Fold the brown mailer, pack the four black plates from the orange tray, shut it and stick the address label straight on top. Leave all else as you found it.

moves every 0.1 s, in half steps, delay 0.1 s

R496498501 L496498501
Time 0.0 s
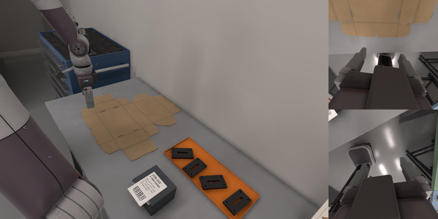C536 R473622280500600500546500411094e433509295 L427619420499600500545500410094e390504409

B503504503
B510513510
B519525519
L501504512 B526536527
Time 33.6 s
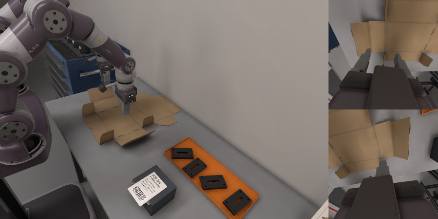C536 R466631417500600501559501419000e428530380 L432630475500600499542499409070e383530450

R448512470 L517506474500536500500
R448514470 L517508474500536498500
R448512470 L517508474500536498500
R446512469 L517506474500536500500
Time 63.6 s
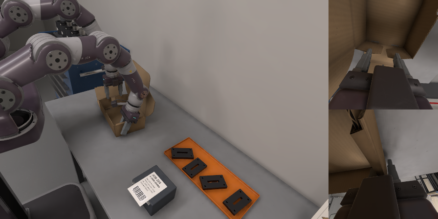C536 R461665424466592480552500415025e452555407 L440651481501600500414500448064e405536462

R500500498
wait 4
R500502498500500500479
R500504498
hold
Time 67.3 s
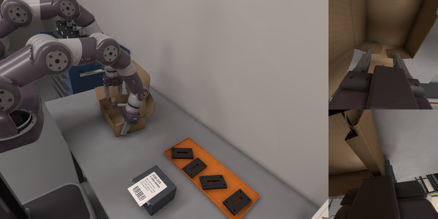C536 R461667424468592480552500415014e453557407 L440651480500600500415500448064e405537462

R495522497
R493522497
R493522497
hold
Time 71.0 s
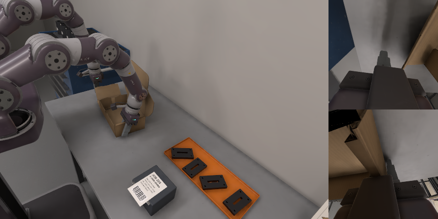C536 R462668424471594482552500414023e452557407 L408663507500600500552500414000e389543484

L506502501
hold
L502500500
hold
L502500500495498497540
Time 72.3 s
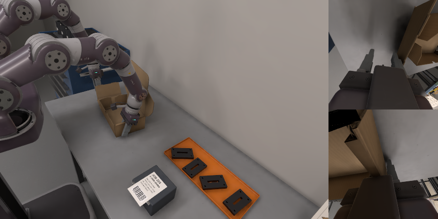C536 R462668424471594482552500414023e452557407 L414657500520593468548462421051e383545489

L541474436484500491500
L541480436490502494500
L538488438
L535494443498500500500
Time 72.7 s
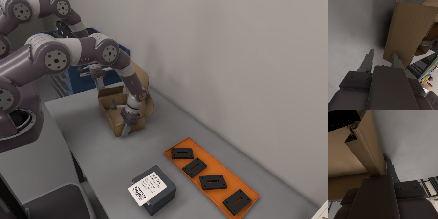C536 R462668424471594482552500414023e452557407 L422651486527586457545449426051e386542485

L533496448503500503500
L532496452508500507500
L529498457514500509500
L523504464521500514500
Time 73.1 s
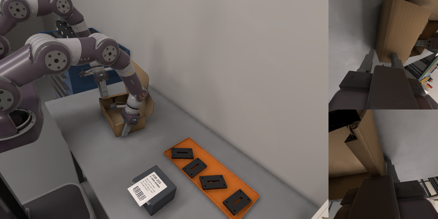C536 R462668424471594482552500414023e452557407 L429650475525588459546452425051e392538477

L512508479527500519500
L506510490529500520500
L504514499531500520500
L502518502527502521500
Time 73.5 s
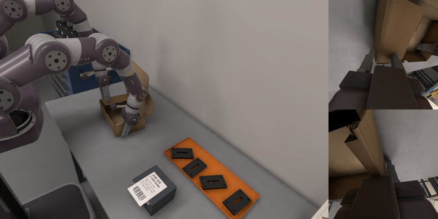C536 R462668424471594482552500414023e452557407 L432651470513596477550474418051e399534466

L502522502515502521500
L501524504507500523500
L497524507505500523500
L498528509501502524500
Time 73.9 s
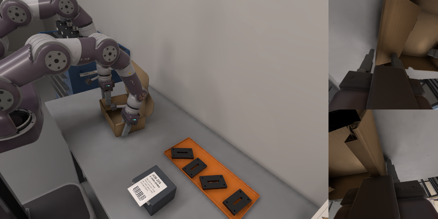C536 R462668424471594482552500414023e452557407 L432655470498600490552493415051e406536461

L496534509494502528500
L496532511486500530500
L498524509482500529500
L499514504485500524500
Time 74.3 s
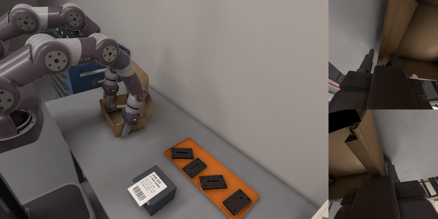C536 R462668424471594482552500414023e452557407 L431661471477596486552500415052e411548463

hold
hold
L498502502500500502500
hold
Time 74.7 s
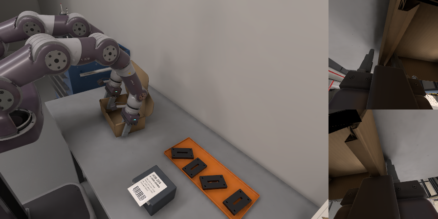C536 R462668424471594482552500414023e452557407 L431662472467592480552500415052e412555465

hold
L497506505500500500460
L496512509500500500460
L496512509500500500466
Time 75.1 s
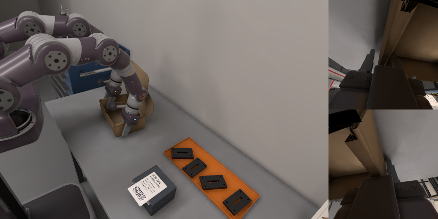C536 R462668424471594482552500414023e452557407 L431663472467592479552500415034e412556465

L493516508
hold
hold
L495516505503500503500
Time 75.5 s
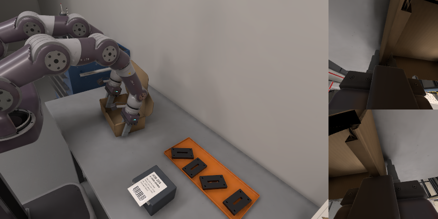C536 R462668424471594482552500414024e452557407 L431663472468592477552497415023e412556466

L495516505500500502500
L495514507500500500500
L495514505500500500500
hold
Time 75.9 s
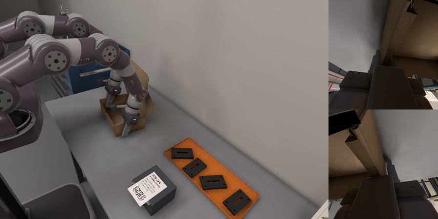C536 R462668424471594482552500414024e452557407 L431663473470592475552493415019e411556467

hold
L497514503508500507500
L497514503512500510500
hold
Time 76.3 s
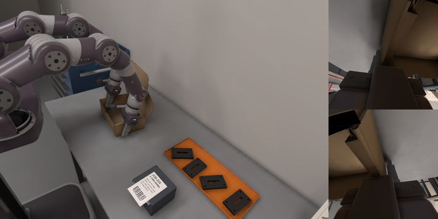C536 R462668424471594482552500414024e452557407 L431663473470592475552494415018e411556467

hold
L497512503505500505510
L497512503505500505506
L497514503
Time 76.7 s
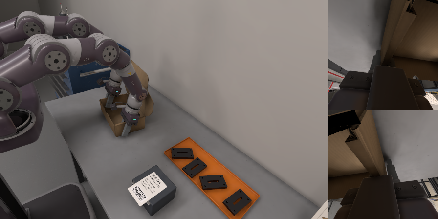C536 R462668424471594482552500414024e452557407 L431663473468592478552498414022e412556466

L500508502
hold
hold
hold
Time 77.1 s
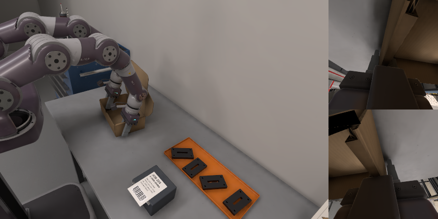C536 R462668424471594482552500414024e452557407 L430665473467592479552499414025e412558465

hold
hold
L499504504500500500475
hold
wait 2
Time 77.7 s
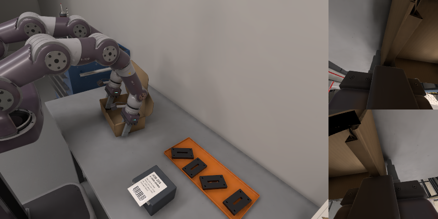C536 R462668424471594482552500414024e452557407 L430665473468592478552498414017e412558466

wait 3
L500502502
hold
L500500502500498500500
L500498502498498498500
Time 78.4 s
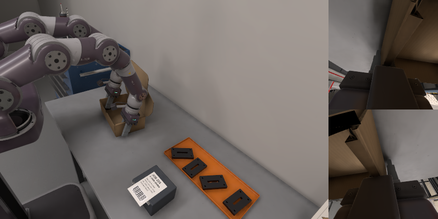C536 R462668424471594482552500414024e452557407 L430665473468592478551498414017e412558466

L500498502496498499500
L500498502496500499500
hold
L500498502500498502500
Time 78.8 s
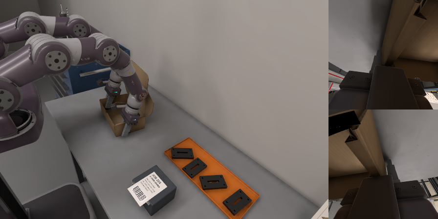C536 R462668424471594482552500414024e452557407 L430665473469592476551495414014e412557467

L500498500505498503500
L502498500507498505500
L502500500
hold
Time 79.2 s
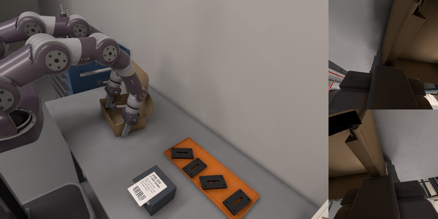C536 R462668424471594482552500414023e452557407 L430665473467592479552499414014e412557466

hold
R492504492494500510506 L502500500500500502505
R492488492
R492468493 L500500500
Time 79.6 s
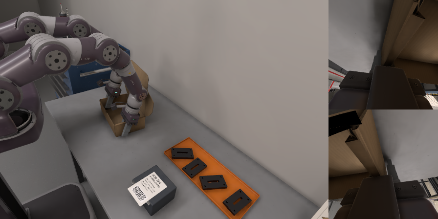C536 R462668424470594482552500414030e452556407 L430665473467592479552499414014e412557466

R493452495497500505500 L495502497
R493448495503500493500 L495508497
R495450497511500483500 L495516497
R498450498514500479500 L495522497
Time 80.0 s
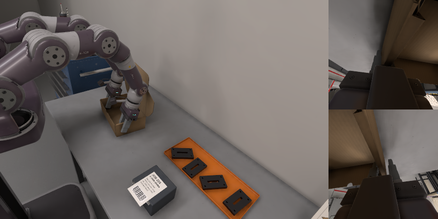C536 R461659424470594482552500414029e451548405 L431665474466592480551500414014e412557465

R500452498513500477500 L495526497
R500452500513500477500 L495526497
R498452500513500477500 L495524497
R498458500512500479500 L495524497
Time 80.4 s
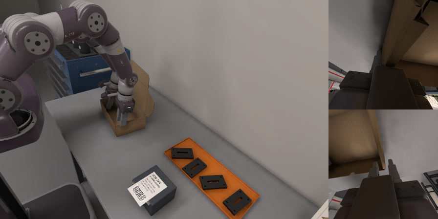C536 R461648423488599493552500414029e444531401 L431667474468593480551500414014e412559466

R500468500509500486500 L493526497
R500482502505500493500 L493524495
hold
hold
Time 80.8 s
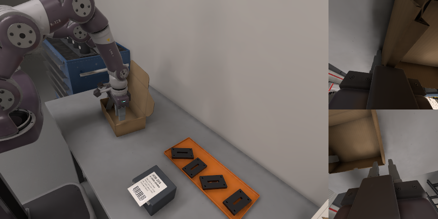C536 R460641423500600500552500414029e438523398 L431667474469593482551500414014e412559466

hold
hold
hold
R504502501
hold
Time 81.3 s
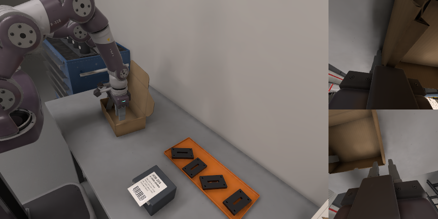C536 R460641423500600500552500414029e438523398 L431667474470594482551500414014e412559465

hold
R502500502
hold
R500500502
L491522496496498509508
L491524496
hold
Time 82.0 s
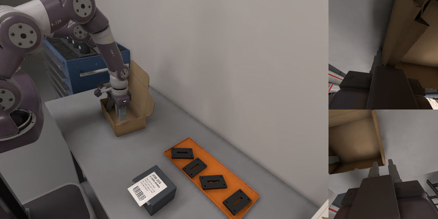C536 R461641423500600500552500414029e439523398 L431667474470594482551500414014e412559465

L490524494
hold
L490526494
hold
hold
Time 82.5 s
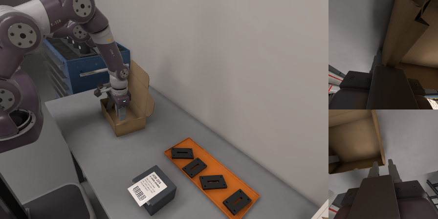C536 R461641423500600500552500414029e439523398 L432668474471594482551500414014e412559465

hold
L489526494494498510490
hold
hold
L489526494494498511500
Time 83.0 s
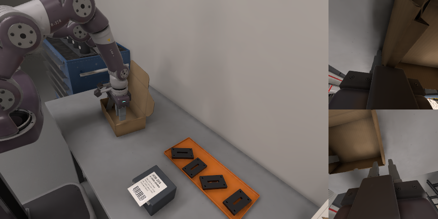C536 R461641423500600500552500414029e439523398 L432668474471594482551500414014e412558465

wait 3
R507522503500500500470 L491516496
R511542504 L493506497
R509540504 L496498499
R505526503 L498492500
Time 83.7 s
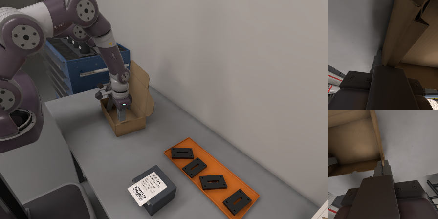C536 R462646424500600500552500414000e441527399 L432668474471594482551500414014e412558465

R498516500 L498494498
R498508498 L495498497
R497508497 L495496497495500503500
L497494497490500502500
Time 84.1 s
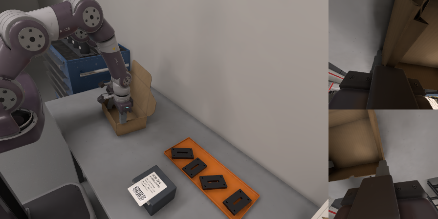C536 R463649424500600500552500414000e442529400 L432667474469593482552500414013e412558465

L497494497488500501500
L495494497485498499500
L495494497
L498494498490498502500
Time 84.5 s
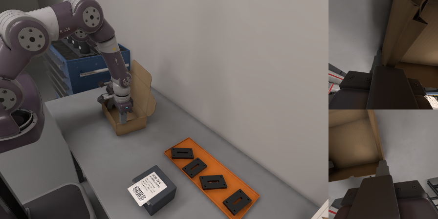C536 R463650424500600500552500414000e442529400 L432666474470593479551498414014e412558466

L498494498497498505500
L498496498502498508500
hold
hold
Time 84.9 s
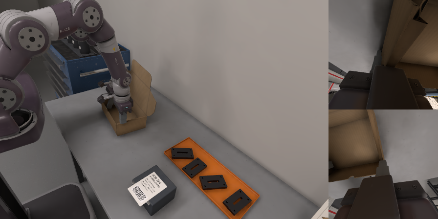C536 R463650424500600500552500414000e442530400 L432666475469593482552500414013e412558465

L497498497495498505504
hold
Re502506500 L497496495e508508507
Re500506500 Le508506507
